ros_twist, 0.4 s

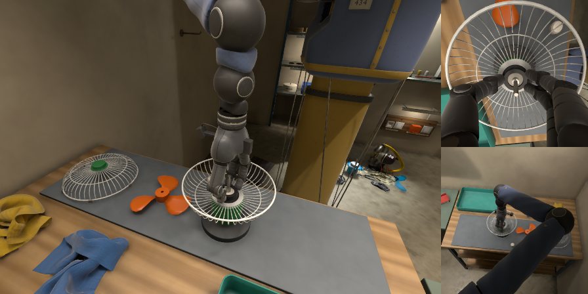R 776 -271 134, -1 1 -100, -99 12 1, 39, tips 0 -31 176, 15 30 178, -15 30 178. Base. Camera 1147 -139 490, -79 -34 -51, -41 91 4

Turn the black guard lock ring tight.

twist: {linear: {x: -0.004, y: -0.002, z: 0.000}, angular: {x: -0.02, y: 0.01, z: -1.86}}
gripper: {position: 0.024}
thumb: {thumb_x: 0.000, thumb_y: 0.000, thumb_z: 0.000}
index: {index_x: 0.000, index_y: 0.000, index_z: 0.000}
middle: {middle_x: 0.000, middle_y: 0.000, middle_z: 0.000}
cmd_vel: {linear: {x: 0.000, y: 0.000}, angular: {z: 0.000}}
